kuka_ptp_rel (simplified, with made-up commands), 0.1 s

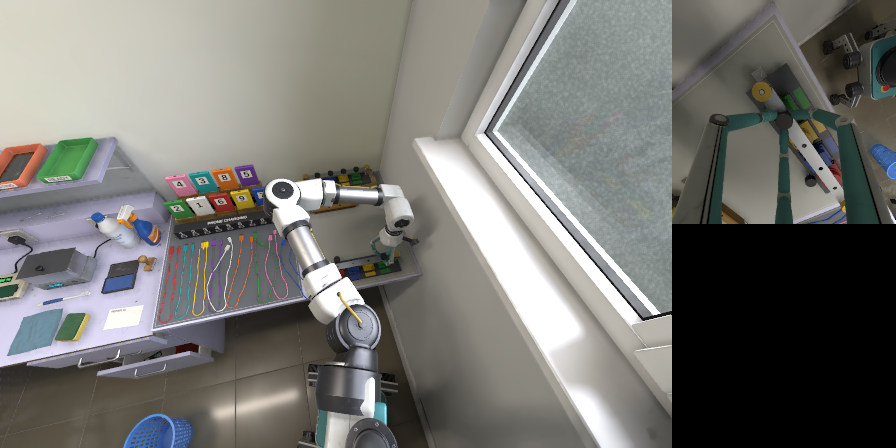R joints 113 48 87 119 -95 -77 149, -65 -563 66, 0 0 -100, 72 70 0, 25, tips 0 -18 199, 17 10 200, -16 9 200. Torso joints 265. Base. Head -84 56. Camera 80 -81 997, 6 -55 -83, -99 -11 0

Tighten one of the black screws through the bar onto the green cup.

PTP_REL {A1 0.43, A2 0.00, A3 0.00, A4 -0.02, A5 -0.13, A6 0.44, A7 -12.02}
GRIP(27.9)
SET_middle({middle_x -1.4, middle_y 0.5, middle_z 0.2})
